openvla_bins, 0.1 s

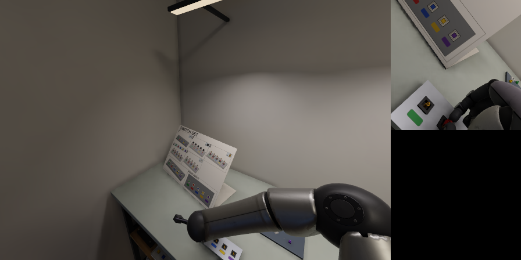R 53 380 519, -5 92 40, 61 -28 74, 0, tips 15 28 91, 16 44 92, 6 37 61, -8 34 54. Base. Camera 563, 0 -93 -36

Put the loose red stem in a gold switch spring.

128 126 128 128 128 128 1 128 128 128 128 128 128 128 128 128 128 128 128 128 128 128
